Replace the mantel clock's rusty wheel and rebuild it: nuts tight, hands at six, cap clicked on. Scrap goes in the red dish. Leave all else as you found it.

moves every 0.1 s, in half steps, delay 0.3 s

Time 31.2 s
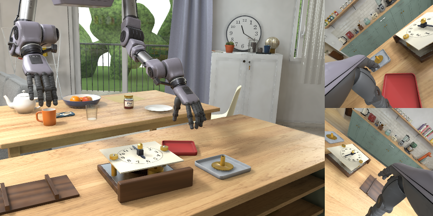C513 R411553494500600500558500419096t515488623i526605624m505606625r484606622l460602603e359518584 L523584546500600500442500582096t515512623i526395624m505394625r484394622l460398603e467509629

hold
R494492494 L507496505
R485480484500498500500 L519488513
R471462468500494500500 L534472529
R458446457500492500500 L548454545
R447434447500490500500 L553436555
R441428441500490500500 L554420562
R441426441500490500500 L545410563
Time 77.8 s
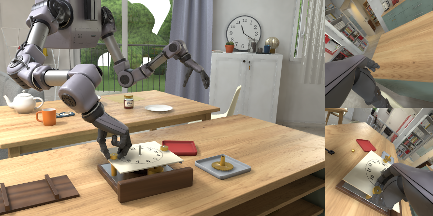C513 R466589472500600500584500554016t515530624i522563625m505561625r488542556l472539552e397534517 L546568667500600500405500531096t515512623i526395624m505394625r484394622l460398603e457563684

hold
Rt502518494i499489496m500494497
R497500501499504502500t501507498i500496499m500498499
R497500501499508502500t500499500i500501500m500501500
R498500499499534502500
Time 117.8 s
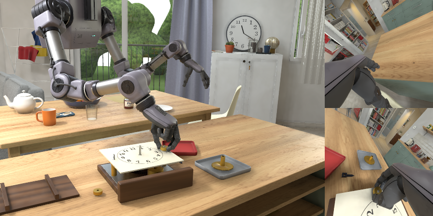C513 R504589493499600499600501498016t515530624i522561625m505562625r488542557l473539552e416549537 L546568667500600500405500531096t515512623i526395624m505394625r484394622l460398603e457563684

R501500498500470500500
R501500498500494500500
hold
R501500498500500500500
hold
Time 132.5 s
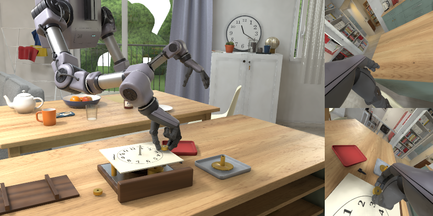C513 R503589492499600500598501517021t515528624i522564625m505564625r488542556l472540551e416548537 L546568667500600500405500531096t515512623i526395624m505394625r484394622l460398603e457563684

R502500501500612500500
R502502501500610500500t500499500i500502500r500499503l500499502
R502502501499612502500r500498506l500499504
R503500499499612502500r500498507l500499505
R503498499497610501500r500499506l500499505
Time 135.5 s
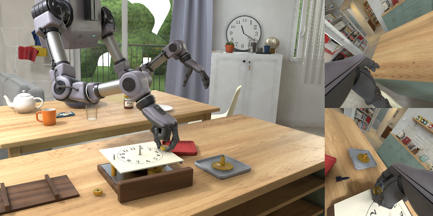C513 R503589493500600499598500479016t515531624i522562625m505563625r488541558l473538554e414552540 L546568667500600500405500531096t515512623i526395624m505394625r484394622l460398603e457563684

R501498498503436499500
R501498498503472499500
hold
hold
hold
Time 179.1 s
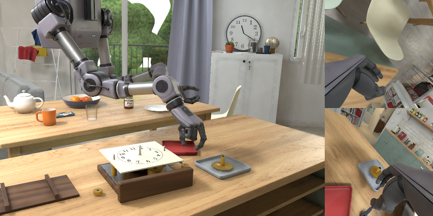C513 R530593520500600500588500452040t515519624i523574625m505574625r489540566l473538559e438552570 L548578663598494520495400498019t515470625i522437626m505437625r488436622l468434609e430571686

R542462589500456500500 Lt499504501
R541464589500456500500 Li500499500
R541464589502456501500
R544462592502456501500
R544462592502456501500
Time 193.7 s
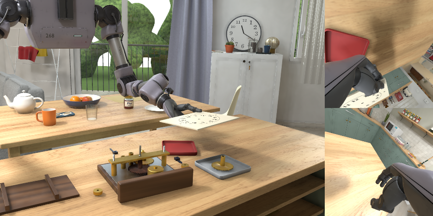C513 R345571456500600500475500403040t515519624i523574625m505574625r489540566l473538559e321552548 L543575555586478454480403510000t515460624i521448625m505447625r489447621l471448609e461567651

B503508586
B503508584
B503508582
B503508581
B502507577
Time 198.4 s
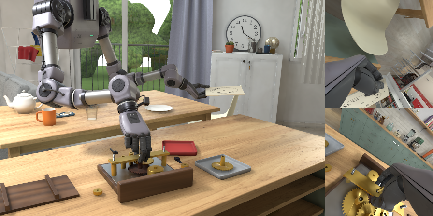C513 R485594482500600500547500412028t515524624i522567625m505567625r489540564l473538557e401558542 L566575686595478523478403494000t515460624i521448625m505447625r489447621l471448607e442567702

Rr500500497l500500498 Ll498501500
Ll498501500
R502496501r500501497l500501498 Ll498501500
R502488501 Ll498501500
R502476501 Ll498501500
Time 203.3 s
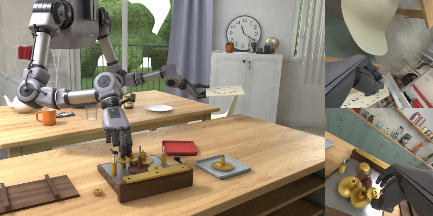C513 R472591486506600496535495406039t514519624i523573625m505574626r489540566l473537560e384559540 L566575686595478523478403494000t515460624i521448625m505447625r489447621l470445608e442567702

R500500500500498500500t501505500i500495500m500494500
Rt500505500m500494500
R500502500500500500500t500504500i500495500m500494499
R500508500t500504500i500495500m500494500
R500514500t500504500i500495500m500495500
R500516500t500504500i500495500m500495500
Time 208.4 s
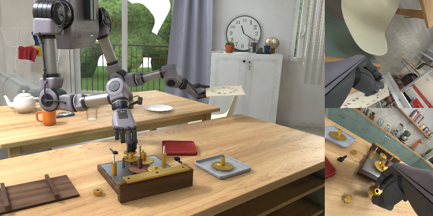C513 R474599519505600497529496405026t515526624i522567626m505567625r489540562l473538556e391571575 L566575686595478523478403494000t515460624i521448625m505447625r489447621l470445608e442567702

R510460406
R510478406 Lt512450462r500509496l500501500
R510496419
R505516451
R501526479
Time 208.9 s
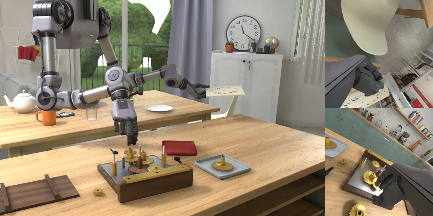C513 R476588502505600497529496405025t515527624i522567626m505567625r489540566l473538559e393565553 L566575686595478523478403494000t515460624i521448625m505447625r489447621l470445608e442567702

R499522497
R500510500
hold
hold
R501512503t500501500i500498500m500498500
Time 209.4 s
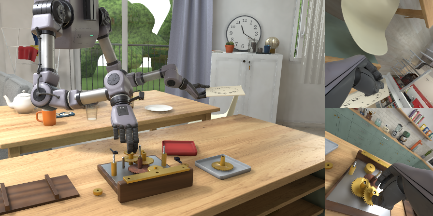C513 R477591493505600497529496405025t515527624i522567626m505567625r489540566l473538559e393563549 L566575686595478523478403494000t515460624i521448625m505447625r489447621l471446608e442567702

R501522503t500505500i499494500m500495500
R502526501
R501520498t500504500i499494500m500495500
Rt500504500i499494500m500495500
Rt500504500i499494500m500495500
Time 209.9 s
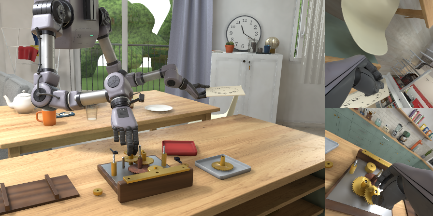C513 R477594493505600497529496405019t515530624i522564626m505564625r489540566l473538559e393564550 L566575686595478523478403494000t515460624i521448625m505447625r489447621l471446608e442567702

R502500501t500504500i499494500m500495500
Rt500499500i500499499m500495500
Rm500497500
Rt501508498i500494498m500498499
Rt501514496i499492498m500497498r500500497l500500498
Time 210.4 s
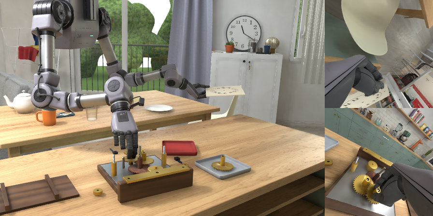C513 R477596493505600497529496405008t515533625i521557626m505557626r489540566l473538559e393564550 L566575686595478523478403494000t515460624i521448625m505447625r489447621l471446608e442567702

hold
Rm500497498r500500497l500500497
R500498500t502511497m500496498r500500497
R500490500l500500498
R500480500r500500497l500500498
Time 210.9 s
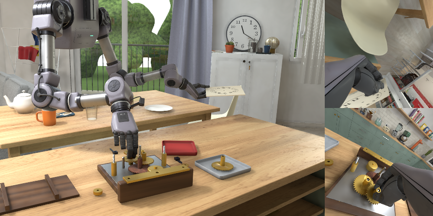C513 R477596493505600497529496405006t514535624i521556626m505556625r489540563l473538557e393564550 L566575686595478523478403494000t515460624i521448625m505447625r489447621l471446608e442567702

R500466500
R500456500i499492498r500501497l500501498
R501452504499498502500t502512496i499491497m500495497l500501498
R500460513499496502500t502513496r500501498l500501498
R497476533500488500500t502515495i499490496m500494497r500501498l500501498
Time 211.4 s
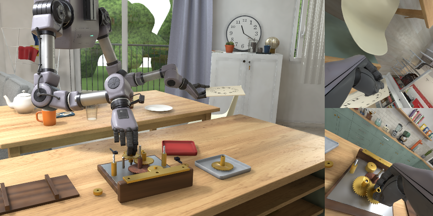C513 R477591493505600497529496405006t515535624i521557626m505556625r489540559l473538554e393563548 L566575686595478523478403494000t515460624i521448625m505447625r489447621l471446608e442567702

R496490552500478500500r500501499
R495504568502472501500r500501499l500501499
R495510573502470501500r500501499
R497514575502468501500
R495516573500470500500
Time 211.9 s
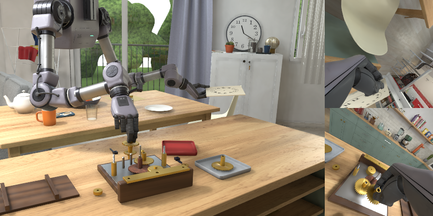C513 R476584501505600497540495408005t514535624i521556626m505555625r488542556l472539551e390565552 L566575686595478523478403494000t515460624i521448625m505447625r489447621l471446608e442567702

R495518575500470500500
R495522575500468500500
R497524575502468501500
R495526575502468501500
R495528573502470501500
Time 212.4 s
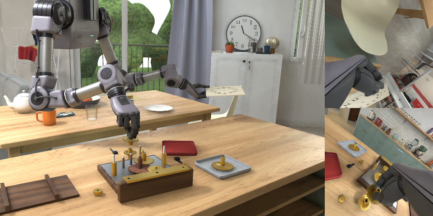C513 R475588520505600498563496422005t514535624i521556626m505555625r488543555l472540551e384569567 L566575686595478523478403494000t515460624i521448625m505447625r489447621l471446608e442567702

R496532571500470500500
R497534563500474500500
R496536552500478500500
R497532531502488501500
R500528513
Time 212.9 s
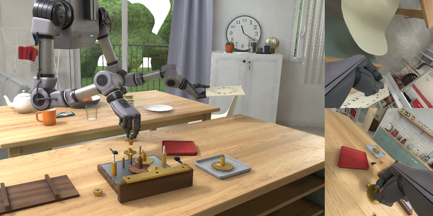C513 R474596539504600499582496442005t514535624i521556626m505555625r488543555l472540551e379571585 L566575686595478523478403494000t515460624i521448625m505447625r489447621l471446608e442567702

R501516503
Li497529482l500501500
R500500500
hold
Rt502511496i499493497m500496498
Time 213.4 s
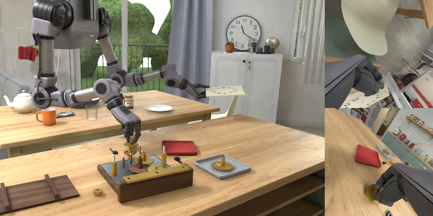C513 R473603544504600500586497449005t514535624i521556626m505555625r488543555l472540551e378571589 L566575686595478523478403494000t515460624i521448625m505447625r489447621l471446608e442567702

R501500498500498500500t501504499i500498499m500499499
Rt500499500i500501500m500501500
hold
Rt500499500m500501500
Ri500501500m500501500
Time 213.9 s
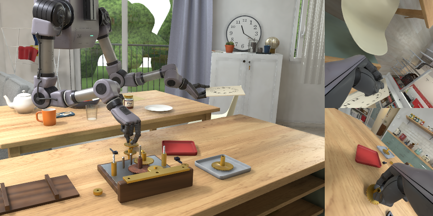C513 R473603544504600500586497449007t514534624i521557626m505556625r488543555l472540551e378571588 L566575686595478523478403494000t515460624i521448625m505447625r489447621l471447609e442567702

Rt500497500i500503500m500503500
Rt500494500i501509500m500508500r500499503l500499502
R500496500t501493500i501510499m500509500r500498506l500498505
R500480500t501496500i501506499r500497507l501498506
R501464498t501499500r500499506l500499505
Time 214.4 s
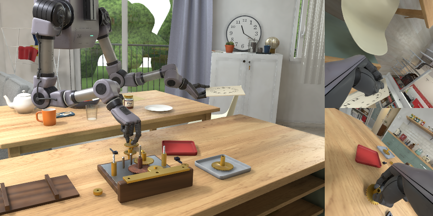C513 R473603544504600500586497449013t514531624i522559626m505559625r488543555l472540551e378571588 L566575686595478523478403494000t515460624i521448625m505447625r489447621l471447609e442567702

R506458483500492500500r500500505l500500503
R510460465501480498500l500500502
R518464438498464499500
R520470420500452500500
R525472407500446500500
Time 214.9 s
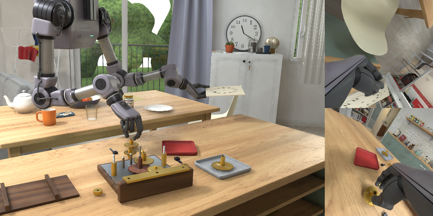C513 R474596542504600501588497453025t515526624i522567625m505567625r489540565l473538558e378571580 L566575686595478523478403494000t515460624i521448625m505447625r489447621l471447609e442567702

R524476404502444501500
R525482405503444499500
R526486403503444499500
R527488399501442498500
R529490402501444498500
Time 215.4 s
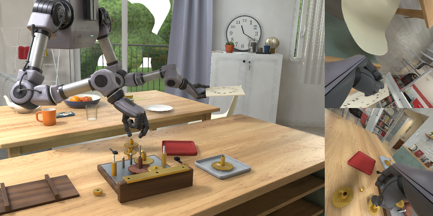C513 R479589521503600502600497495025t515526625i522567625m505567625r489540566l473538559e376554535 L566575686595478523478403495000t515460624i521448625m505447625r489447621l471447609e442567702

R525498413501448498500
R521508429501456498500
R514520456501470498500
R507526479500486500500
R500522494
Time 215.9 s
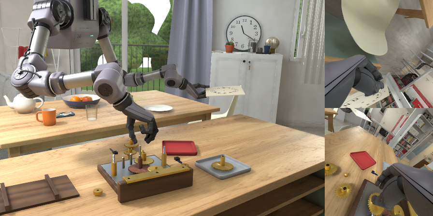C513 R485587498502600504591496541025t515526625i522567625m505567625r489540566l473538559e395543522 L566575686595478523478403494000t515460624i521448625m505447625r489447621l471447609e442567702

hold
R501502498498500499500
hold
hold
R499510502t500502500m500499500
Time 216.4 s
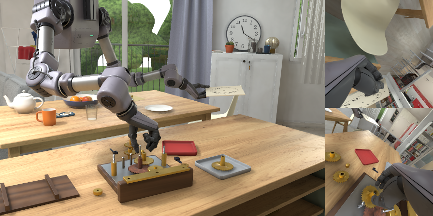C513 R487591493502600505586496550025t515526625i522567625m505567625r489540566l473538559e400543523 L566575686595478523478403494000t515460624i521448625m505447625r489447621l471447609e442567702

R499520502t500506500i500496500m500496500
R499524502
R500520500t500505500i500496500m500496500
R500512500500498500500t500505500i500496500m500496500
Rt500505500i500496500m500496500
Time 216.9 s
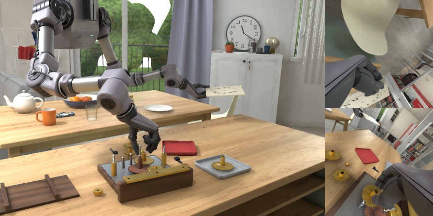C513 R487594493502600505586496550020t515530625i522565625m505565625r489540566l473538559e401544524 L566575686595478523478403494000t515460624i521448625m505447625r489447621l471447609e442567702

Rt500505500i500496500m500495500
Rt500500499i500496500m500495500
Rt500502499i500499500m500499500
Rt500508497i500499499m500498498
Rt501514496i500497499m500497498r500500497l500500498
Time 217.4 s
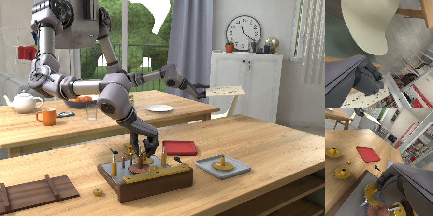C513 R487596494502600505586496551009t515535625i522560625m505559626r489540566l473538559e402544524 L566575686595478523478403494000t515460624i521448625m505447625r489447621l471447609e442567702

R501500498500502500500t502517495i500494498m500494497
Rt501514496m500493497r500500497l500500497
R503498499r500500497
R502490501t500510496l500500498
R502482501t500509497i500496498m500495497r500500497l500500498
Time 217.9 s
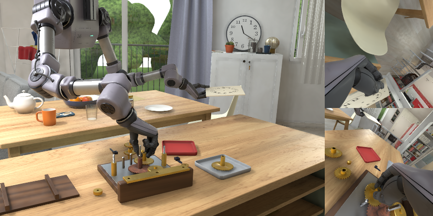C513 R486596493502600505586496550006t516538624i522559625m505559625r489540563l473538557e401544524 L566575686595478523478403494000t515460624i521448625m505447625r489447621l471447609e442567702

R503468499t500510496m500494497r500501497l500500498
R503460499t501509497i500497499m500495498l500501498
R503452499t501510497r500501497l500501498
R500448500t501509497r500501498l500501498
R500436500t501510497i500495499m500493497
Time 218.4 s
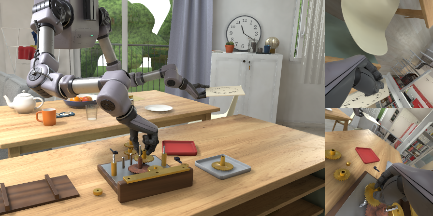C513 R487592494502600504586496550007t515537624i521558624m505559625r488541559l473538554e400543522 L566575686595478523478403494000t515460624i521448625m505447625r489447621l471447609e442567702

R500428500t501511497r500501499l500501499
R498432493500502500500t501513496i500494498m500492497
R495446483500504500500l500501499
R491466465500512500500
R486482444500520500500m500492496
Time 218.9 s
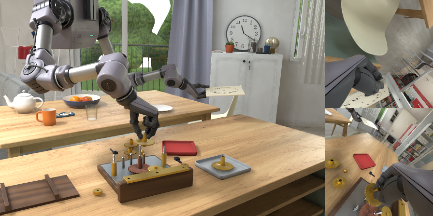C513 R487576493502600504586496550006t515537624i521558625m505559625r488542556l472539552e397537517 L566575686595478523478403494000t515460624i521448625m505447625r489447621l471447609e442567702

R482502432500524500500
R479516427500524500500
R481532429499524502500
R482544432497524501500
R486560444498520499500
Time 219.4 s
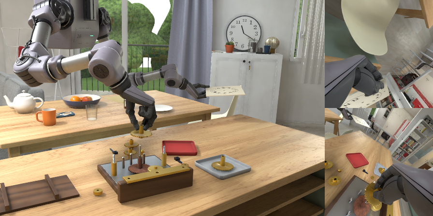C513 R483571481503600504593496537005t516538624i521558625m505559625r488543556l472540551e394532513 L566575686595478523478403494000t515460624i521448625m505447625r489447621l471447609e442567702

R488574451498518499500
R492578469500512500500
R496572482
R498556493497502501500
R501536498
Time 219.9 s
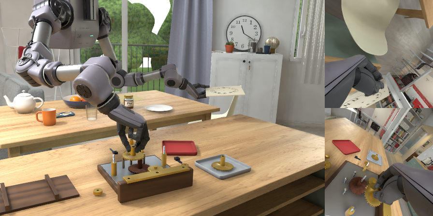C513 R479586466503600503598497519005t516538624i521558625m505559625r488543556l472540551e399534515 L566575686595478523478403494000t515460624i521448625m505447625r489447621l471447609e442567702

R500516500
R502504501
hold
hold
R500500500t500509497i500497499m500494497
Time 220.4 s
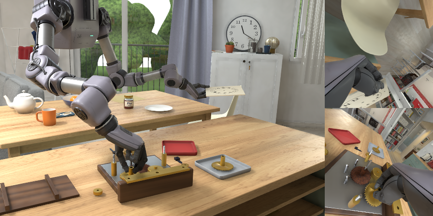C513 R479596465502600503598497518005t516538624i521558625m505559625r488543556l472540551e403536517 L566575686595478523478403494000t515460624i521448625m505447625r489447621l471447609e442567702

R501500498t500503499i500499500m500498499
Rt500499500i500501500m500501500
hold
Ri500501500m500501500 Lt511451463i497529483r500510495l500501500
Rt500499500i500501500m500501500
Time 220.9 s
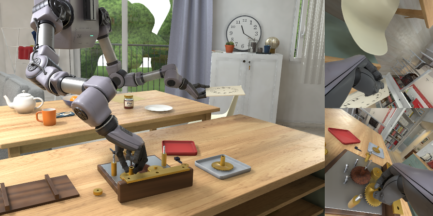C513 R479596464502600502598497518007t515537624i521558625m505560625r488543556l472540551e403536517 L566575686595478523478403494000t515460624i521448625m505447625r489447621l471447609e442567702

Rt500497500i500503500m500503500
R500496500t500491500i501508500m500507500r500499503l500499502
R500482500m500506500r500498506l500499504 Li497529482r500509495l499501500
R499468502m500503500r500497507l500499504
R503452510i500501501r500499506l500499505 Li497529482r500508496l499502500
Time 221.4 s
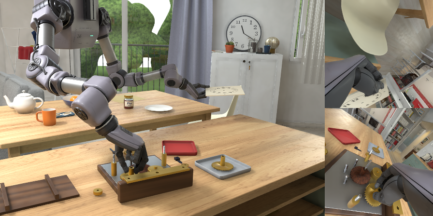C513 R479596464502600502598497518013t515534624i522561625m505563625r488543556l472540551e403536517 L566575686595478523478403494000t515460624i521448625m505447625r489447621l471447609e442567702

R509442522m500499500r500500504l500499504
R514434543l500499504 Li497529483l499502499
R519438560r500500502 Li497529483l499503499
R519464566503500499500 Li497529482l499502499
R519496560 Li497529482l499501500
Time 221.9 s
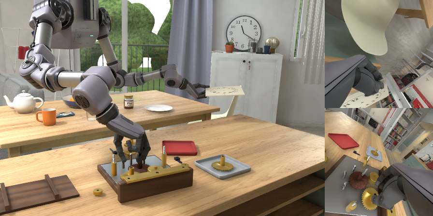C513 R480585467502600502598497518025t515527624i522567626m505567625r489540565l473538558e396534515 L566575686595478523478403494000t515460624i521448625m505447625r489447621l471448609e442567702

R514534543 Li497529482l499501500
R510558527 Li497529482l499501500
R504564514 Li497529482l499502499
R502546505 Li497529482r500507496l499502499
R501526498 Li497529483l499502499
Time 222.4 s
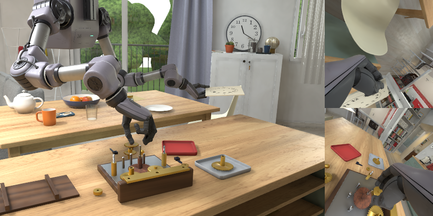C513 R484583481503600503598497518025t515527624i522567626m505567625r489540566l473538559e392539518 L566575686595478523478403494000t515460624i521448625m505447625r489447621l471448609e442567702

Li497529482l498501500
Li497529482l498500500
Li497529482r500506497l498501500
R500502500t500502500i500496500m500498500 Li497529482l498501500
R502512501t500505500i499493500m500495500 Li497529483l498502500
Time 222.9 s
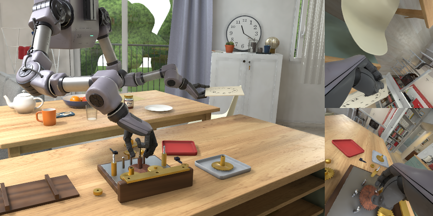C513 R484591482503600503598497518025t515527624i522567626m505567625r489540566l473538559e393542520 L566575686595478523478403494000t515460624i521448625m505447625r489447620l471448608e442567702

R501522503498500499500i499493500m500495500 Lt512451463i497529483l498502499
R501524503t500505500i499493499m500495500 Li497529483l499503499
R499522502t500504500i499493499m500495500 Li497529482l498502499
R500512500t500504500i499494500m500495500 Li497529482r500506497l498501500
R501504498t500505500i500499500m500494500 Li497529482r500506497l498501500
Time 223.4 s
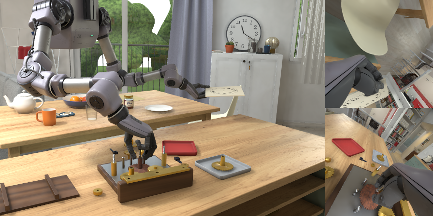C513 R485594482503600502598497518015t515531624i522560626m505562625r489540566l473538559e394543522 L566575686595478523478403494000t515460624i521448625m505447625r489447620l471448608e442567702

Rt499500500m500497500 Li497529482l498501500
Rt500506498i500495498m500498498r500500499 Li497529483l498502500
Rt501511496i499491497m500496497r500500497l500500498 Li497529483l498502499
Li497529483l498502499
Ri499493498r500500497l500500497 Li497529482l498502499
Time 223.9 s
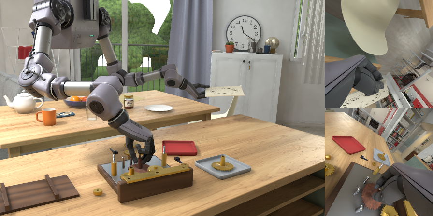C513 R485596482503600502598497518008t515533625i521557626m505557626r489540566l473538559e395543522 L566575686595478523478403494000t515460624i521448625m505447625r489447620l471447608e442567702

Rr500500497 Li497529482r500505498l498500500
Rl500500498 Li497529482r500505498l498500500
Rr500500497l500500498 Li497529482r500505498l498500500
R500498500 Li497529483l498501500
R500490500i499492497r500501497l500501498 Li497529483l498501500
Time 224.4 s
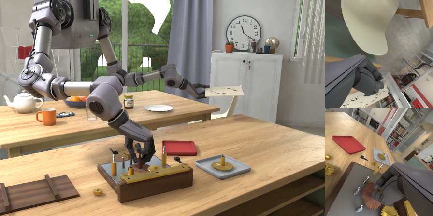C513 R484596482503600502598497518006t515535624i521556626m505557625r489540562l473538556e395543522 L566575686595478523478403494000t515460624i521448625m505447625r489446620l471447608e442567702

R500482500 Li497529483l498501500
R501468498r500501498l500501498 Li497529482l498502500
R501456498 Li497529482l498502499
R501450498t501511496r500501498l500501498 Li497529482l498502499
R501452498t502513496i499492497m500495498 Li497529482l498502499
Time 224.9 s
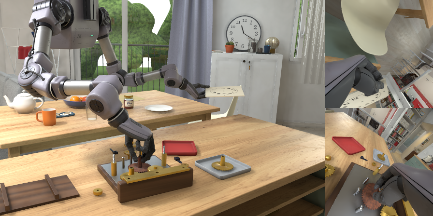C513 R484594483503600502598497518006t515535624i521556626m505557625r488541558l473539553e394542521 L566575686595478523478403494000t515460624i521448625m505447625r489446621l471446608e442567702

R500450500i499491497r500501499l500501499 Li497529483l498500500
R500452500t502514496 Li497529483l498500500
R500452500m500494497 Li497529482l498500500
R501454503i499491496 Li497529482l498501500
R495458520 Li497529482l498501500
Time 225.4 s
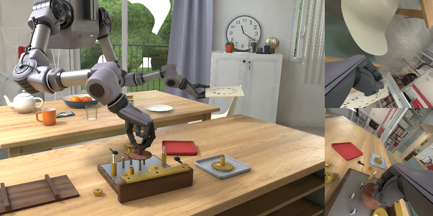C513 R484582482503600502598497518006t515535624i521555626m505557625r488542556l472540551e390538517 L566575686595478523478403494000t515460624i521448625m505447625r489446621l470446608e442567702

R487464542 Li497529482l498501500
R479476571 Li497529482l498501500
R475486593 Li497529482l498501500
R471494606 Li497529482r500506498l498502500
R472500603500500500500 Li497529482r500506498l498502500
